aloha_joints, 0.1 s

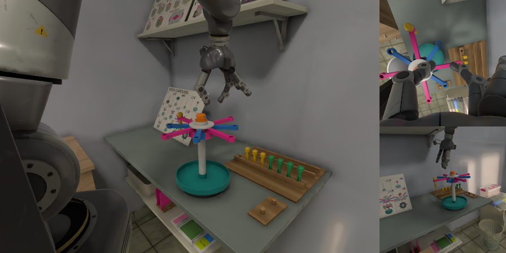R joints 53 15 10 97 -10 69 7, 498 -353 309, 25 2 -97, 29 -96 6, 32, tips 0 -29 175, 30 125 157, 0 27 178, -30 123 159. Torso joints 696. Base. Camera -177 -198 444, 94 -9 -33, -11 -99 -4
[0.920, 0.255, 0.181, 1.699, -0.171, 1.201, 0.120, 0.21, 0.000, -0.029, 0.175, 0.030, 0.125, 0.157, 0.000, 0.027, 0.178, -0.030, 0.123, 0.159, 0.696, 0.000, 0.000, 0.000]

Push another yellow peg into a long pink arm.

[1.044, 0.297, 0.181, 1.706, -0.047, 1.133, -0.007, 0.21, 0.000, -0.029, 0.175, 0.030, 0.124, 0.158, 0.000, 0.027, 0.178, -0.030, 0.125, 0.157, 0.696, 0.000, 0.000, 0.000]
